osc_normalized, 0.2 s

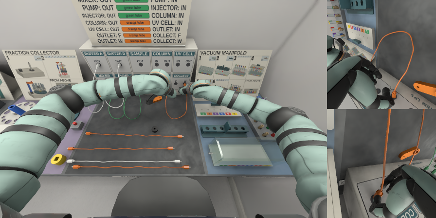R 656 -134 947, 94 -20 -28, 0 81 -58, 10, tips 15 24 91, 14 55 92, 5 37 62. L 548 -13 988, 71 29 -64, 0 91 42, 13, tips 14 -21 91, 14 -58 92, 5 -36 62. Base. Head 0 46. Camera 124 -1 1391, 62 0 -78, 0 -100 0

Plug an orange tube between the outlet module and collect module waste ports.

[-0.027, -0.001, 0.003, 0.109, 0.004, 0.001, 0.75, 0.000, 0.000, 0.000, 0.000, 0.000, 0.000, 0.000, 0.000, 0.000, 0.000, 0.000, 0.000, 0.000, 0.000, 0.000, 0.67, 0.000, 0.000, 0.000, 0.000, 0.000, 0.000, 0.000, 0.000, 0.000, 0.000, 0.000, 0.000, 0.000, 0.000]
